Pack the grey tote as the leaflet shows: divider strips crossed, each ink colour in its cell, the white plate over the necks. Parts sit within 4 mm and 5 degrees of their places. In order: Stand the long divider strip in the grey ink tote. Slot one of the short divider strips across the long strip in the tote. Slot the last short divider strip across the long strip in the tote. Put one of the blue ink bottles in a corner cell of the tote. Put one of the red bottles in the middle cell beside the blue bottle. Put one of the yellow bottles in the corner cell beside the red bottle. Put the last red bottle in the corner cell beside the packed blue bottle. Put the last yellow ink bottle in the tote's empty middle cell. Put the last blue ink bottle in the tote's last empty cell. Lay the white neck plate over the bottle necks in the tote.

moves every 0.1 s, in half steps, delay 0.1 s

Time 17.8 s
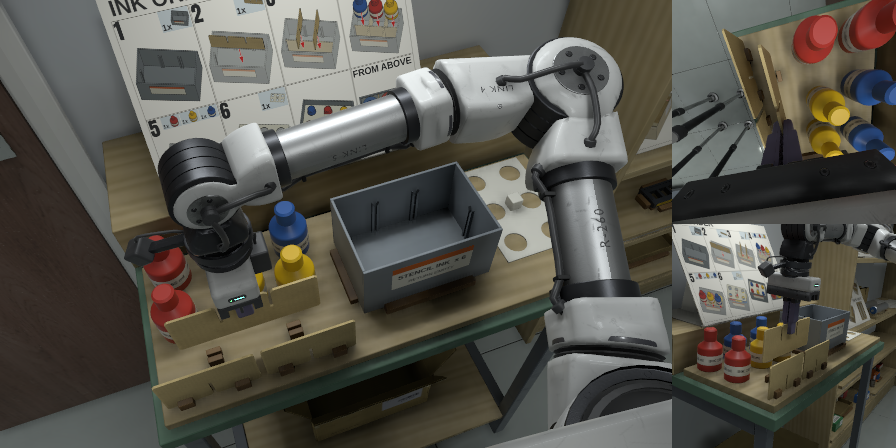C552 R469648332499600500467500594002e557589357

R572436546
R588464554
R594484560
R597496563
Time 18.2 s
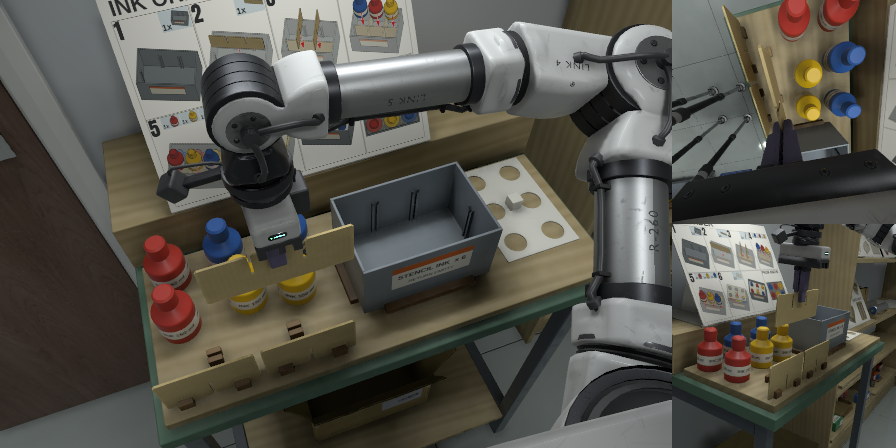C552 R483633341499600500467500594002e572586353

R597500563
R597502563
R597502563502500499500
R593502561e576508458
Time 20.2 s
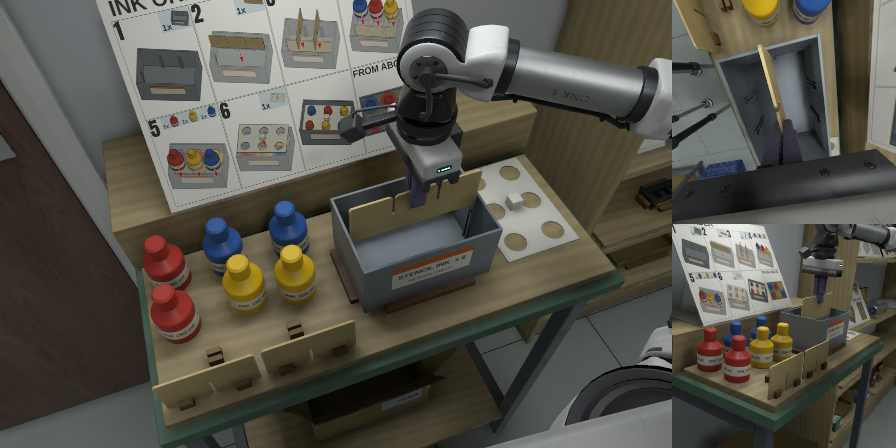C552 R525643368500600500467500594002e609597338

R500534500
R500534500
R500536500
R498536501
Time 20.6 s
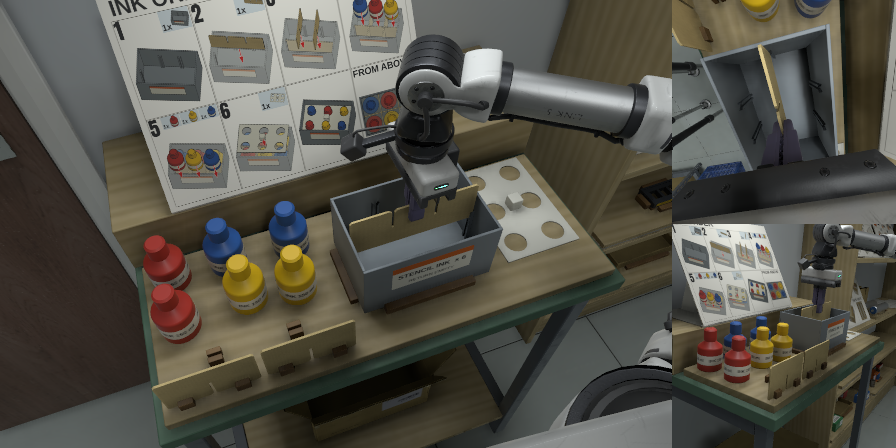C552 R525651368500600500467500594002e610600338

R500534500
R500534500
R500534500
R500532500
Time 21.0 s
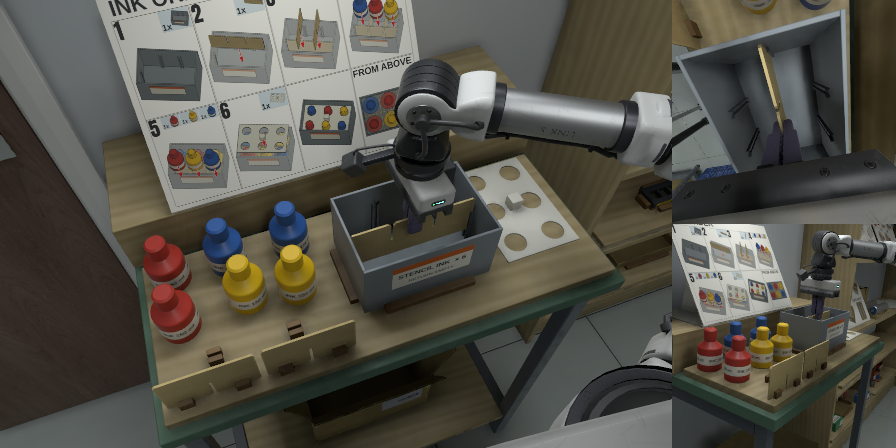C552 R525658368500600500467500594002e610604339

R500524500
R500516500
hold
R500502500
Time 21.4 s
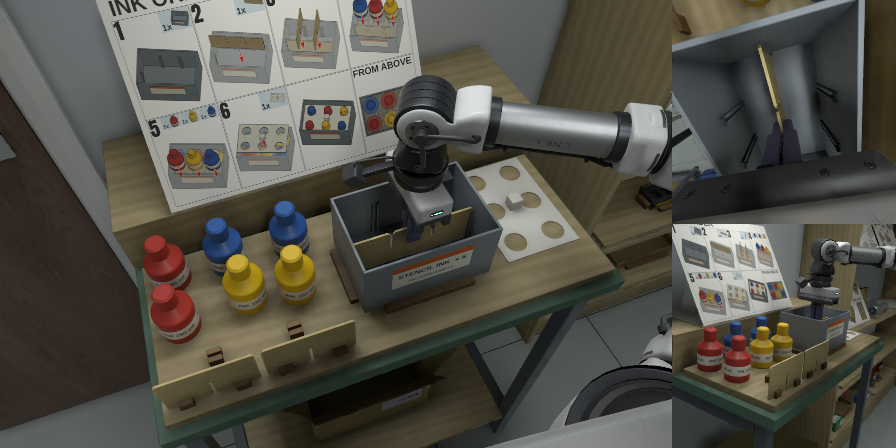C552 R525663368500600500467500594002e610606339

R500502500500502500500
hold
hold
R500500500500500500516
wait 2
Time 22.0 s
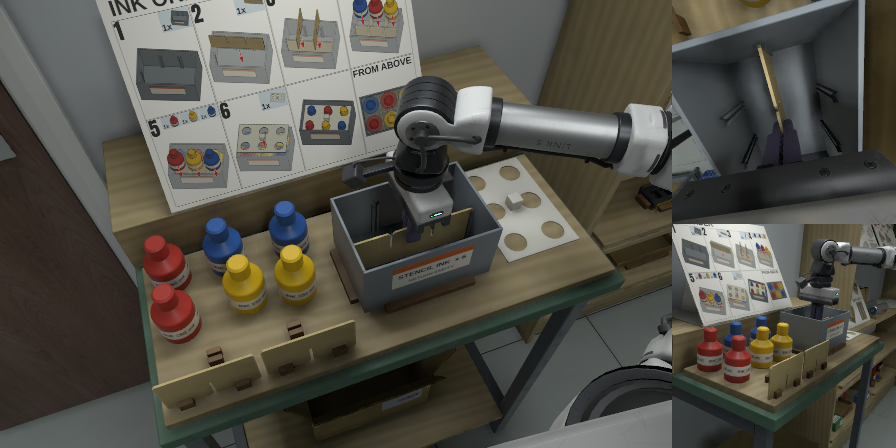C552 R525663368500600500468500595002e611606339

hold
hold
hold
hold
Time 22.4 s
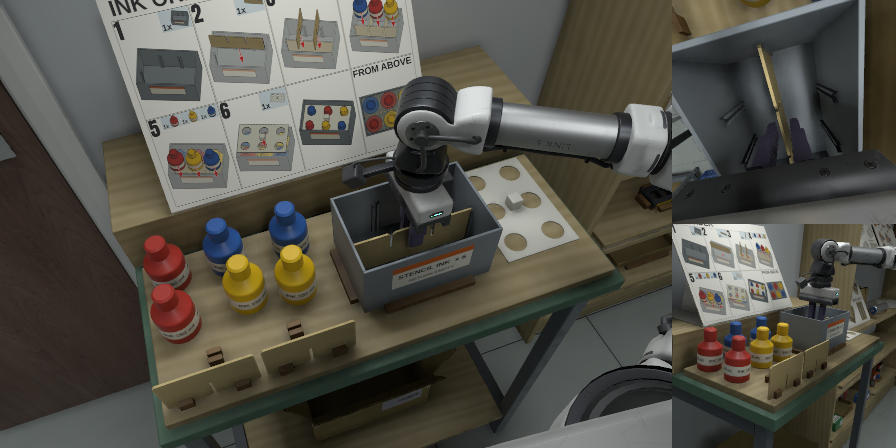C552 R525663367500600500468500595018e611606339

hold
R500488500
R499474498
R491450492
R480432480500500500503
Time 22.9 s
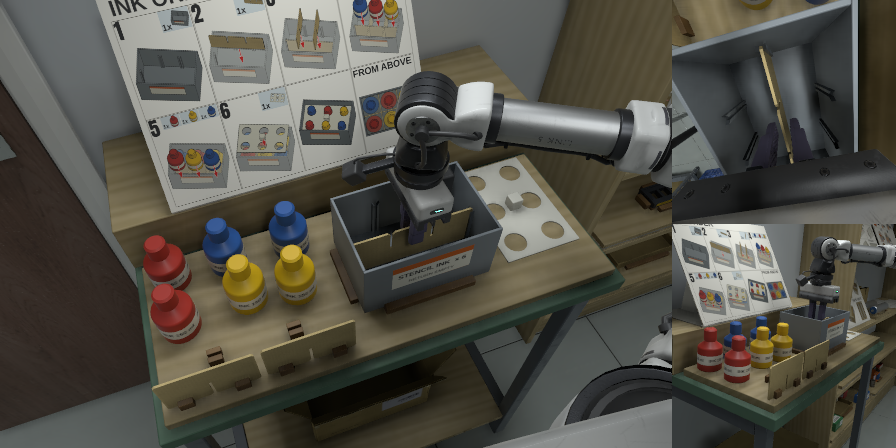C552 R525660367499600500468500595018e610605339

R462430459
R443444440500500500504
R432464429
R427478422500500500503
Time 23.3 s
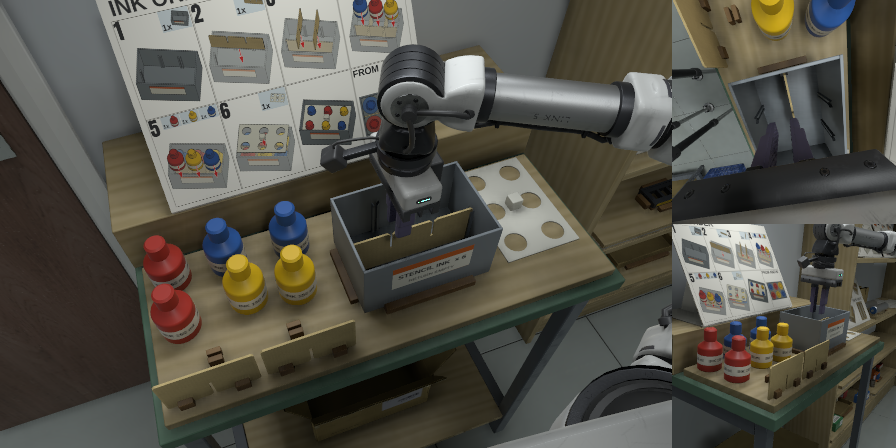C552 R517647360499600501468499595020e605597341

R426490420
R423498420
R423506420
R426512420499498498504
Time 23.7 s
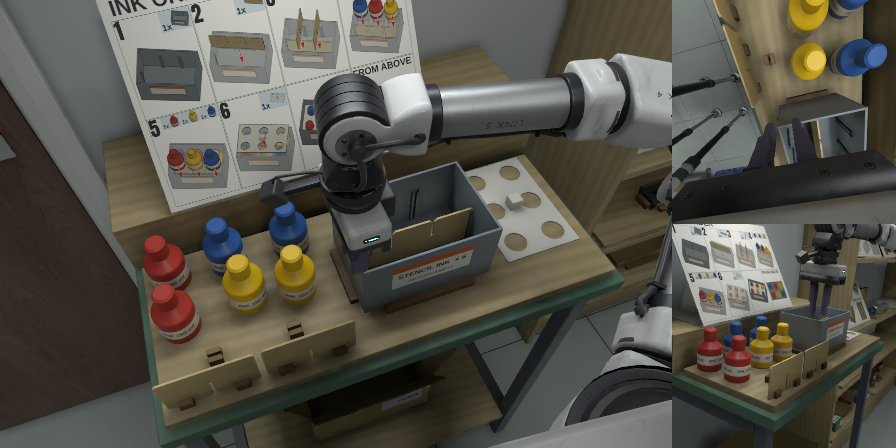C552 R501644343500600501468499595023e592591348

R430522425
R437534435498500501500
R457540455
R478540477
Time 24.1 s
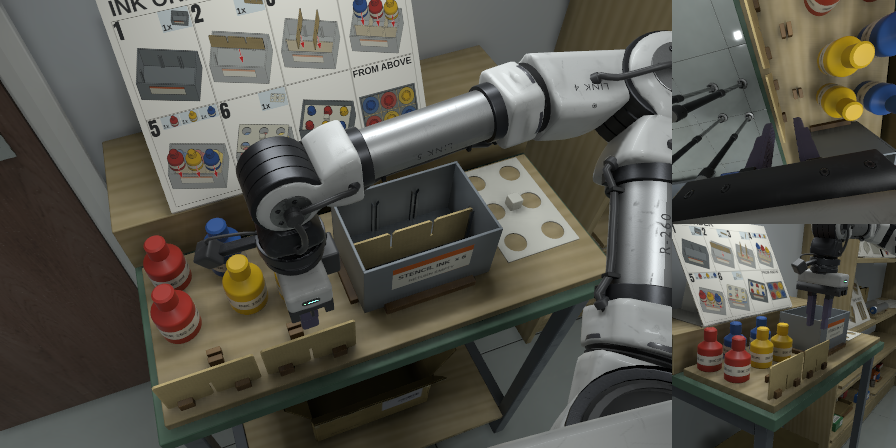C552 R487649328500600501467500594027e573587353

R491526492
R498512497
R500504500
hold
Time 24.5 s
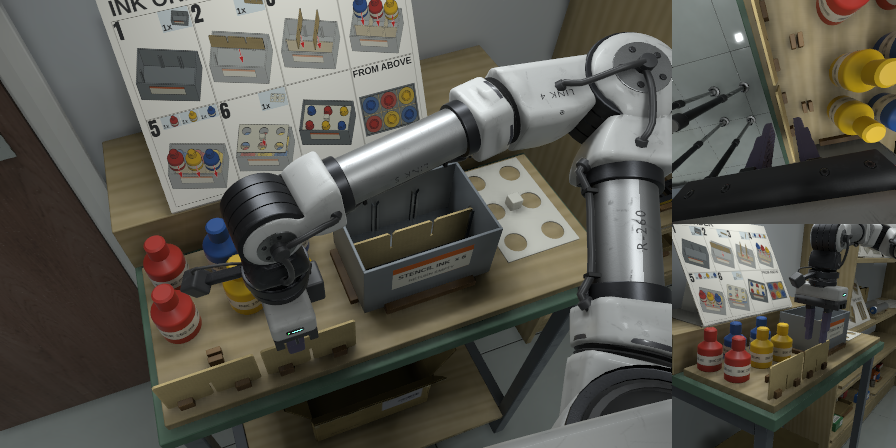C552 R484654325500600500467500594027e568588355

hold
hold
R500508500500500500497
R500518500
R500532500e496520508
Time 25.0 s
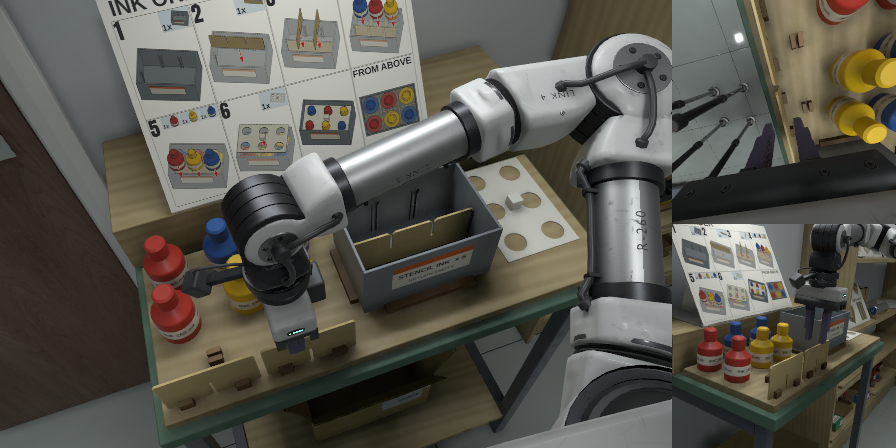C552 R484655325500600500467500594027e568589355

R500542500500500500492
R500538500
R500526500
hold
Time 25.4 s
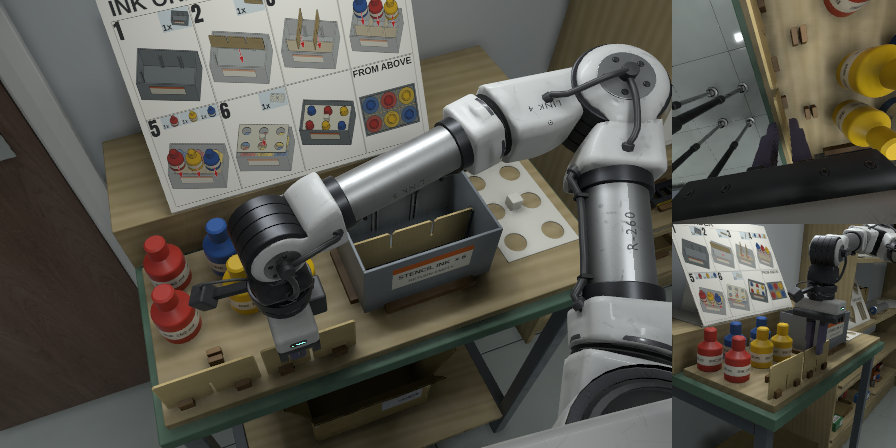C552 R484663325500600500467500594016e567593356

hold
R500500500
R501500502500500500484
hold
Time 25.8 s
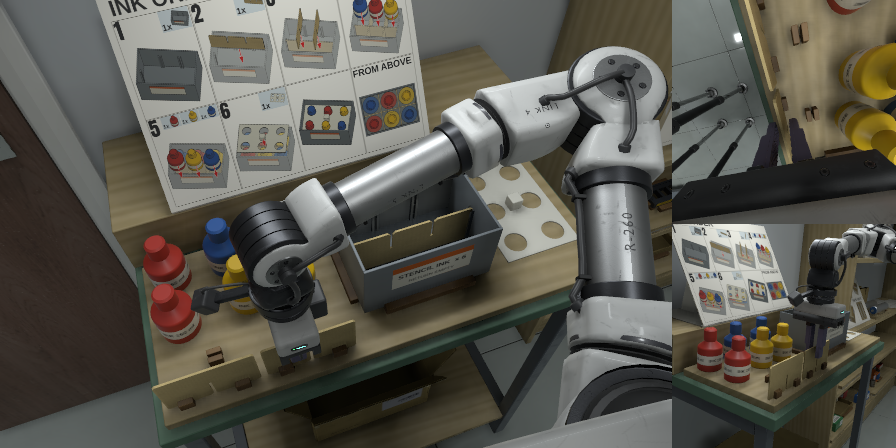C552 R484664325500600500467500594016e567593357

R500500500
hold
hold
hold
hold
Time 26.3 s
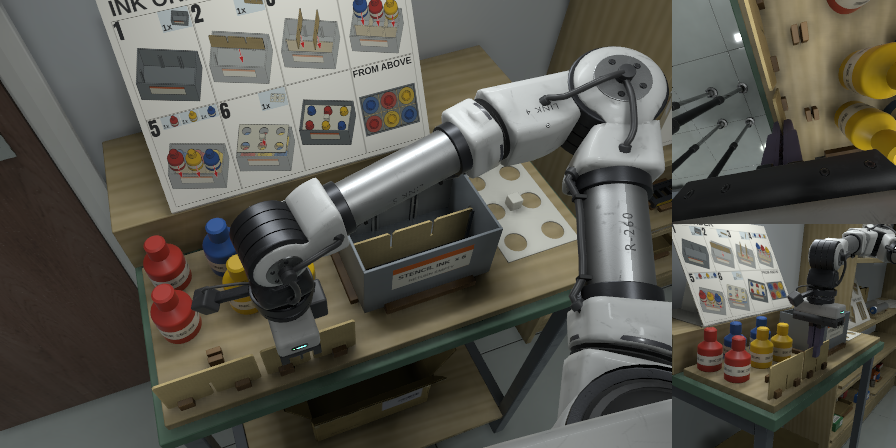C552 R484664325500600500467500594002e567593357

hold
R500488500
R500472500
R500444500
R501422502
R508406507500494500500
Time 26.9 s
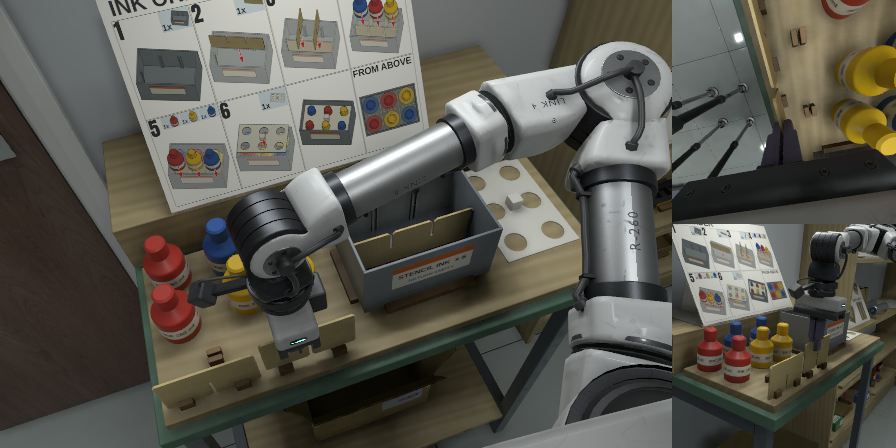C552 R484658325499600500467500594002e568591356

R517402512500484500500
R528418521502474499500
R537442530500466497500
R542464536499464498500
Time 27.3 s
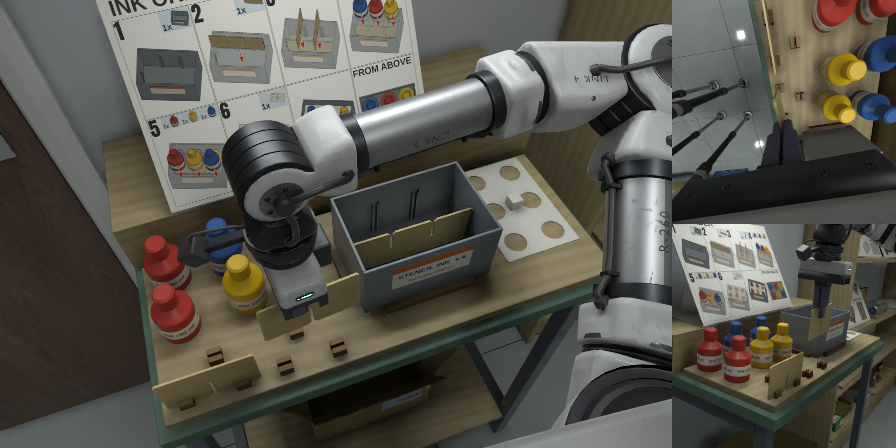C552 R487639327499600501458499591002e574585352

R543478538500462500500
R543488535500462500500
R543494535502462499500
R543498535500462497500e545510484
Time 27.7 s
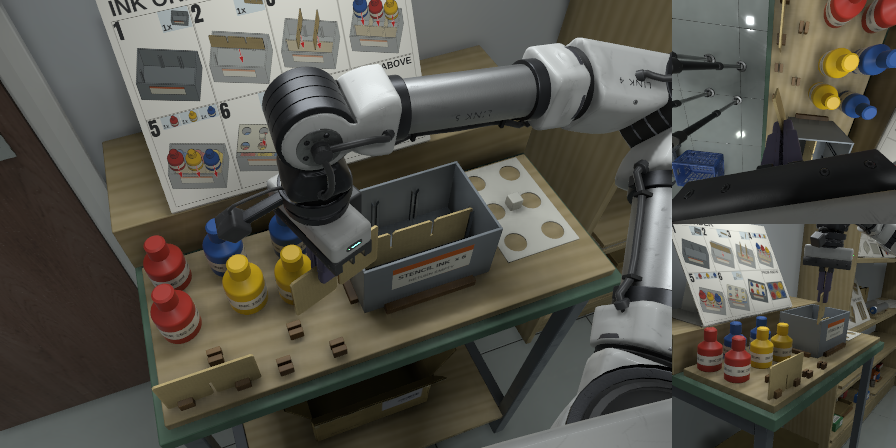C552 R496633335499600500435499576002e584590351

R542500536499462498500e546500478
R541500535500462500500e546502478
R542500536500462500500e548496474
R543500535502462499500e547502475
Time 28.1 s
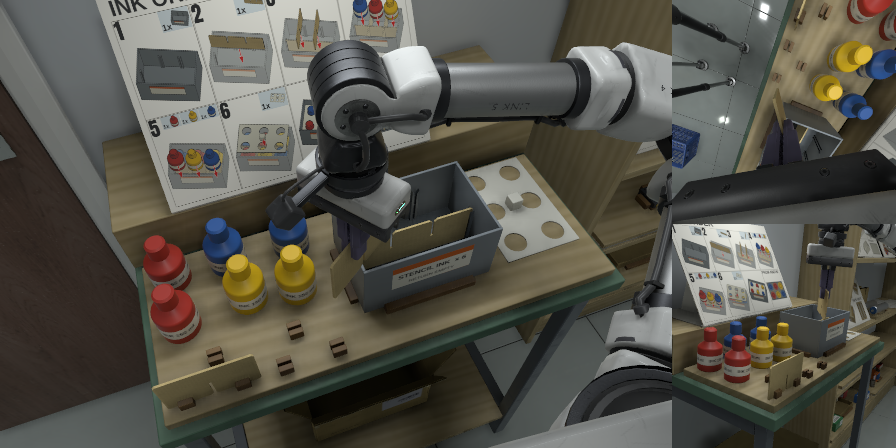C552 R505633342500600500417500555002e593592348

R543500535502462499500e541500475
R543500535500460500500e540498473
R542500536500460500500e537502475
R542500533500462500500e534496472
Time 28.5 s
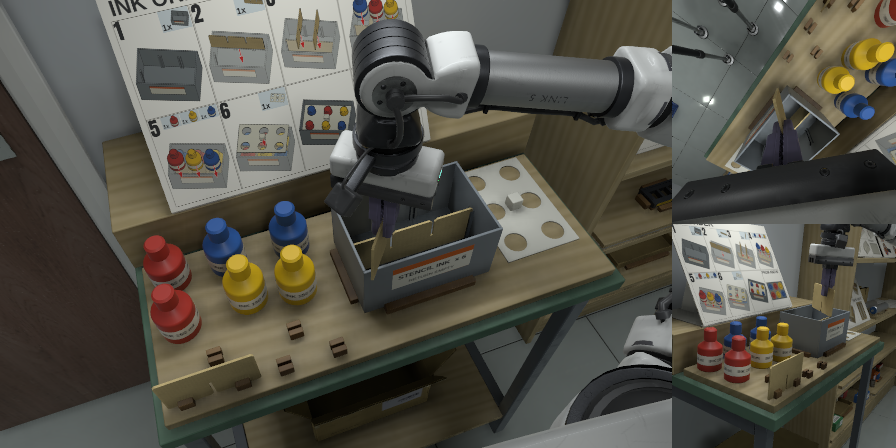C552 R514633349500600500405500530002e602592342

R542500536502462499500e531498475
R542498536502462499500e527506480
R542500533500462500500e526504478
R543502535500462500500e525494474
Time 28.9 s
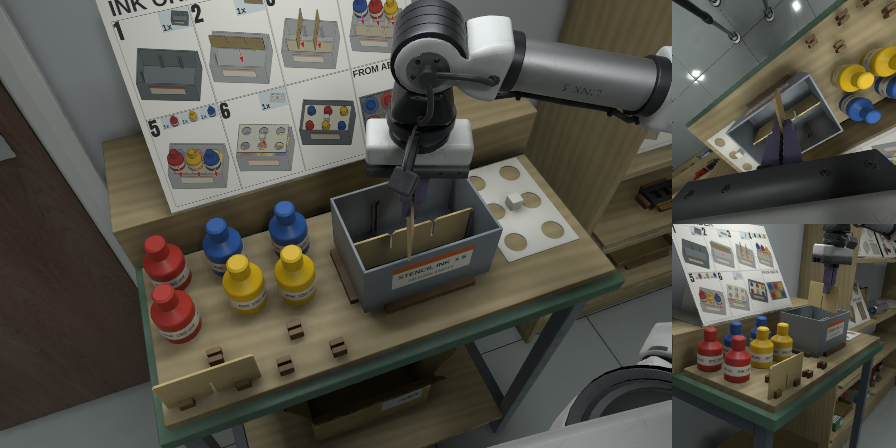C552 R523633357500600500400500502002e609593337

R543500535500462500500e523500478
R538502531500464500500e520498480
R533504528502470499500e514488479
R520504517502482499500e508484484
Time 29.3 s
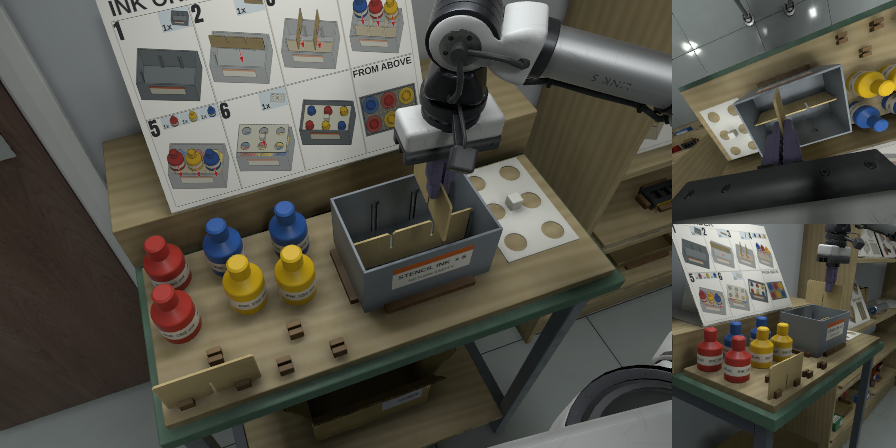C552 R531633364499600500403499475002e614593332

Re502498496
R500502500
hold
hold
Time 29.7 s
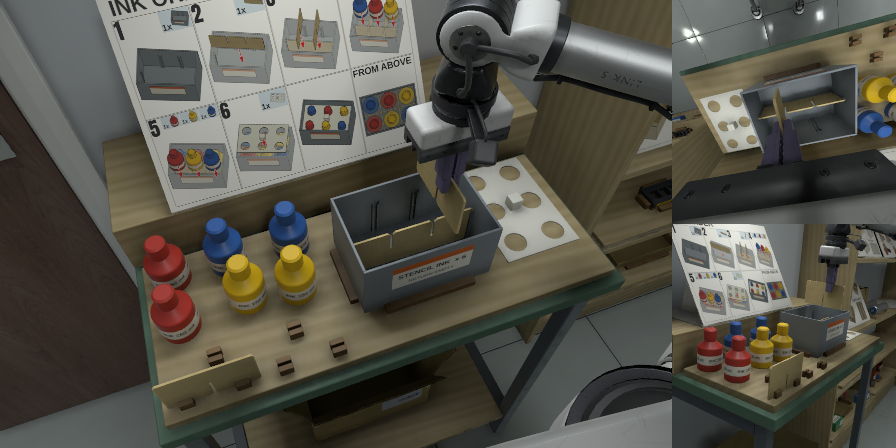C552 R534634366500600500405500468002e615592330

hold
R498508501
R498516501499500498500
R500526500
R500530500
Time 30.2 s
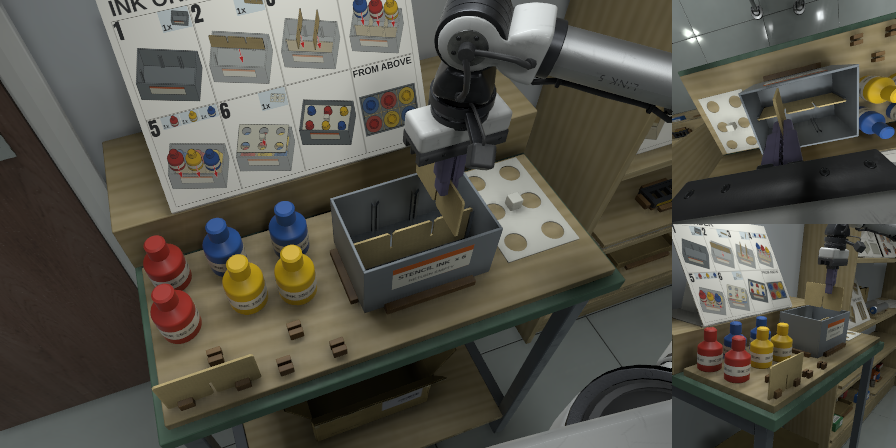C552 R534636366501600500405500468002e615592331

R500534500
R500534500
R500536500
R500536500
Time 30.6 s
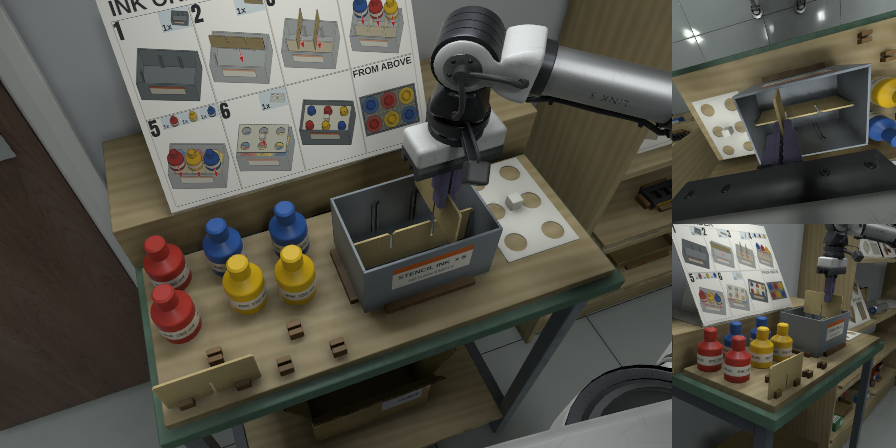C552 R534642366501600500405501468002e616595331

R500534500
R500534500
R500534500
R500536500
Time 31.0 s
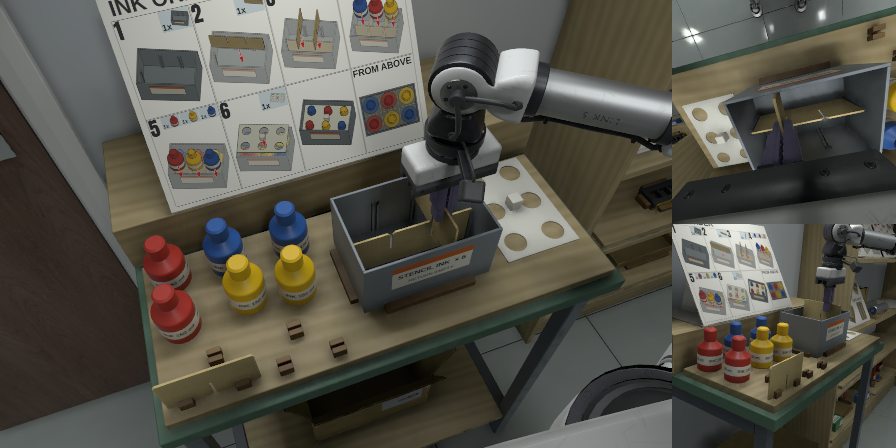C552 R534650366501600500405501468002e616599332

R501534502
R500534500
R500534500
R500532500
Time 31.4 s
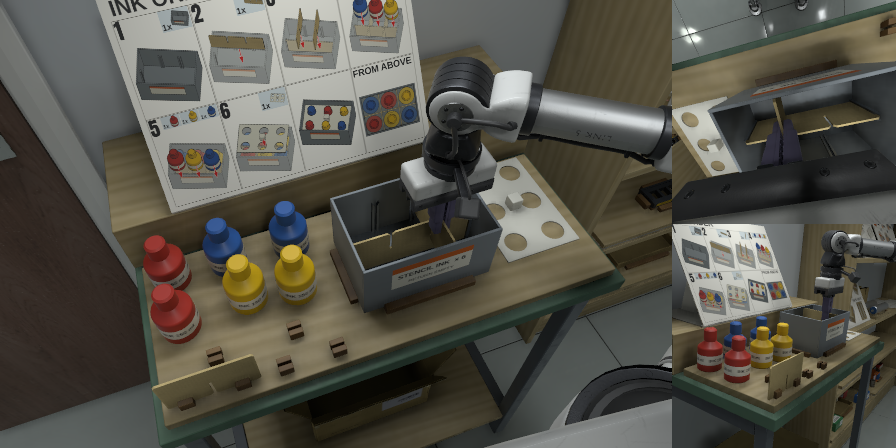C552 R534657366501600500405501468002e617603332

R500524500
R500516500
R500508500
hold
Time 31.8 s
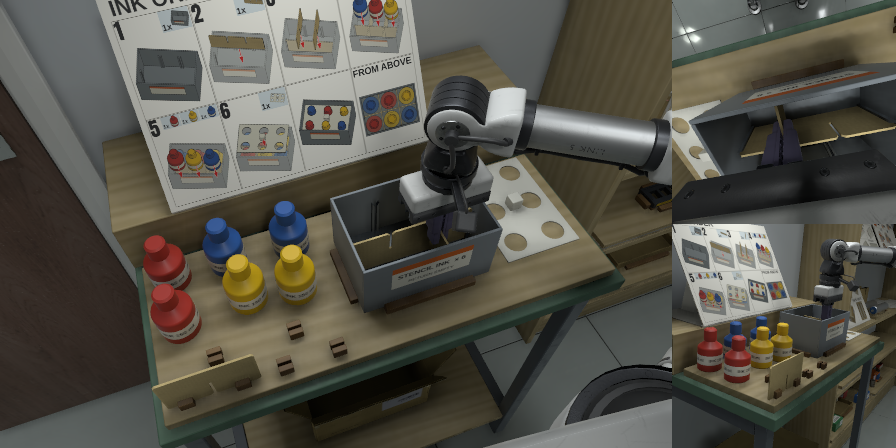C552 R534662366501600500405501468002e617605333

R500500500
hold
R500500500498500501516
hold
hold
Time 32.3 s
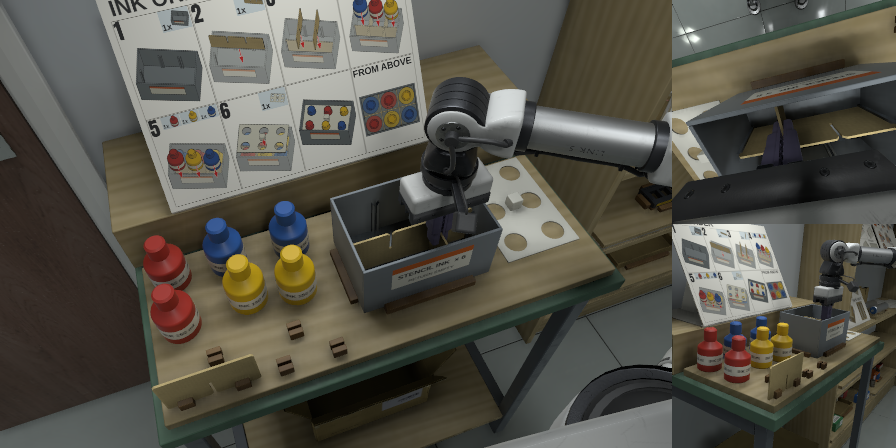C552 R534663366500600499405500468002e617606333

hold
hold
hold
hold
R500488500
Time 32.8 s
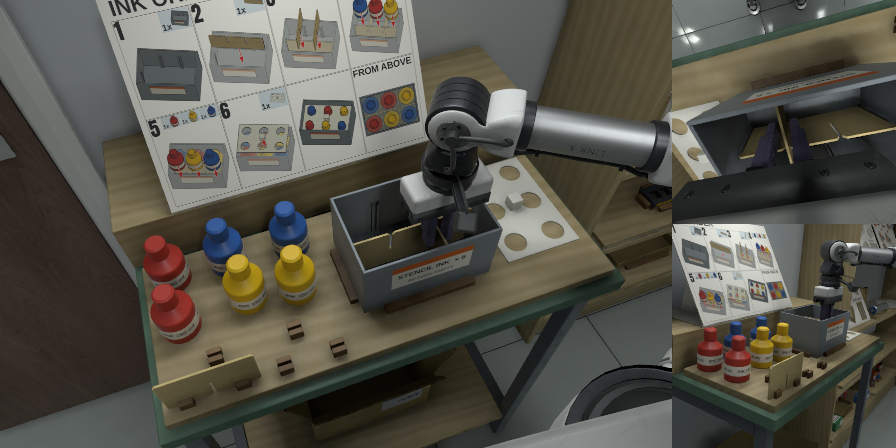C552 R534663366500600499405500468018e617606333

R499472498
R493448498502502499500
R484434489502508499500
R462436476500520500500
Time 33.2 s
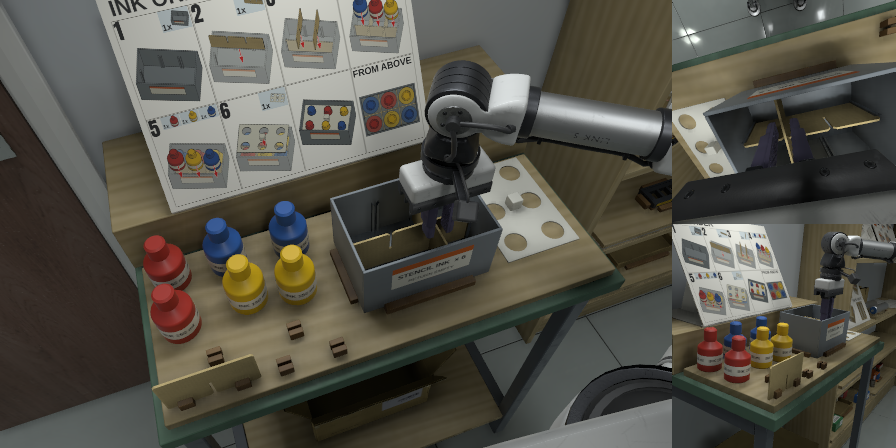C552 R533655366501600500405501469018e617603333

R443452463500532500500
R433470457500536500500e456454525
R432480456500538500503e453456525
R432486456498538501500e449460525
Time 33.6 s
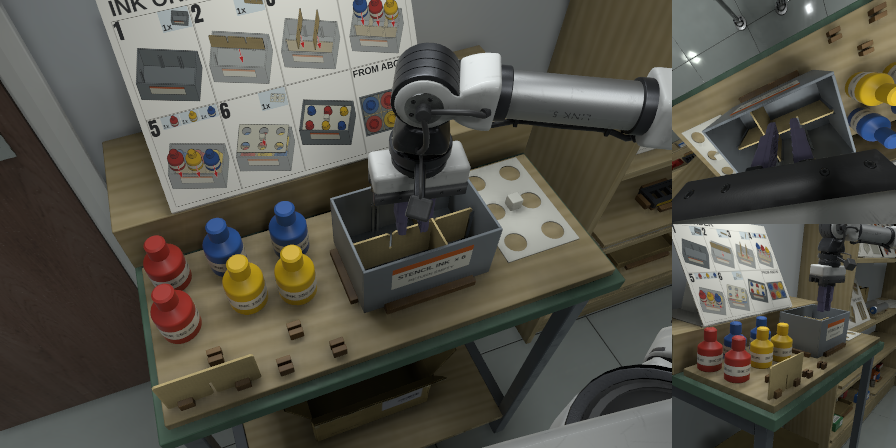C552 R521646358501600500400501490018e610593336

R432492456498538501500e446470528
R432496456500538500500e445494536
R432496456500538500500e437502539
R431498457501538502500
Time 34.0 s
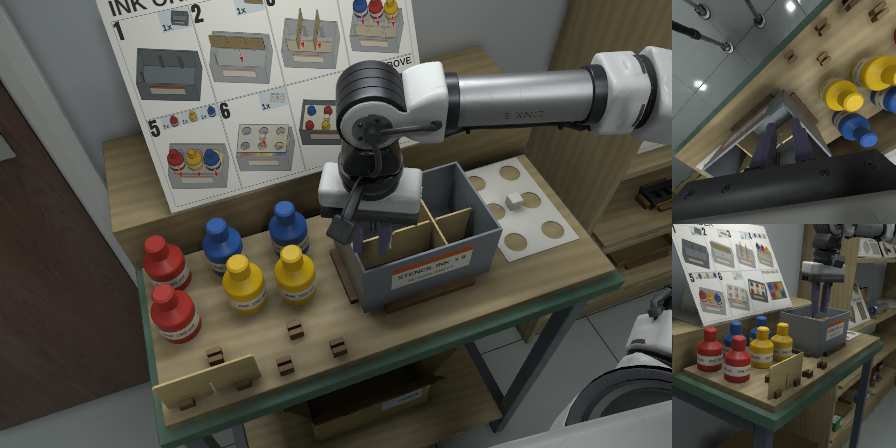C552 R507644349501600500402501518021e598587343

R431498457501538502500e434488529
R432500456498536501500e431500531
R432500456498536501503e426516535
R432500456500538500500e423502527
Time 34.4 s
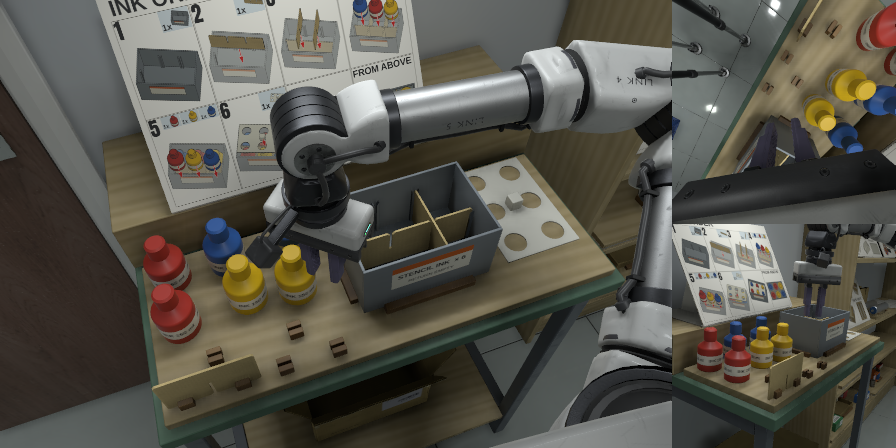C552 R493644340500600500410500544021e584586349

R432500456500538500500e420500522
R432500456500538500500e422492516
R432504456501538502500e421502514
R431504457501538502500e417508512
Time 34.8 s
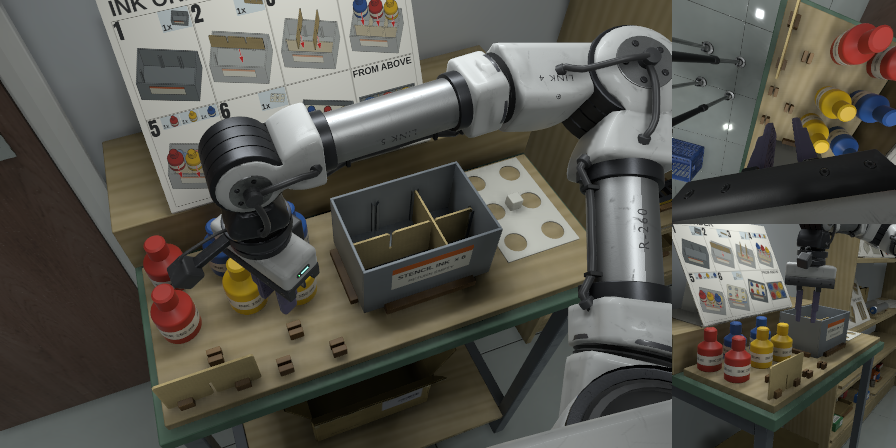C552 R478644330501600500425500567024e567586354

R431506457498538501500e415522513
R432510456498538501500e415514506
R433514457500538500503e418500496
R433520457501536502500e420492490
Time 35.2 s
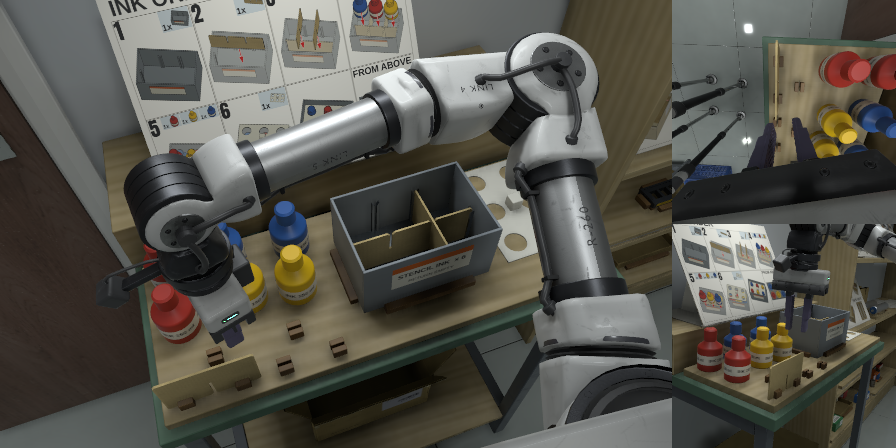C552 R466646322500600500444500583024e549589356

R437528459501534502500e426496488
R453534470500526500500
R472536483500516500500
R490524493
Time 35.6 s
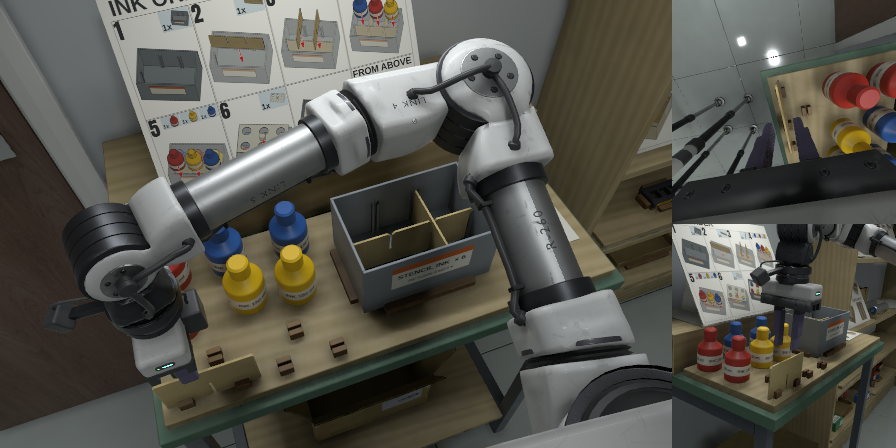C552 R453651314501600500465500594027e534588354

R496512498
hold
hold
hold
R500508500500500500497
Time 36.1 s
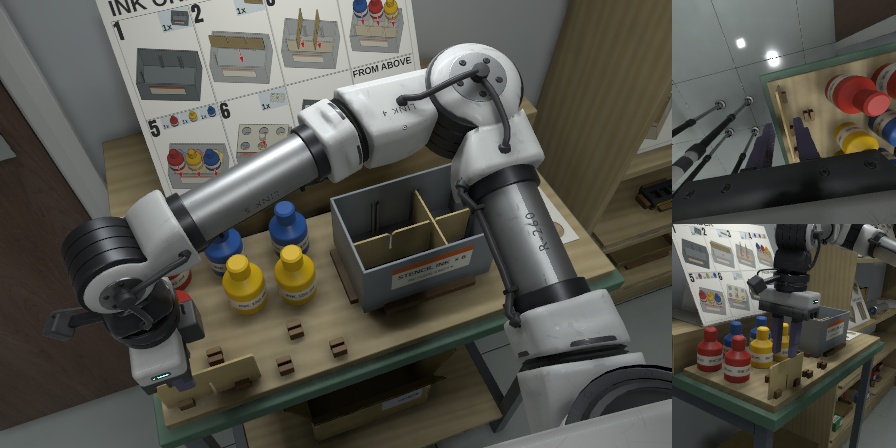C552 R452655314500600501467500594027e532589354

R500518500500500500492
R500532500
R500542500500500500494
R499538498
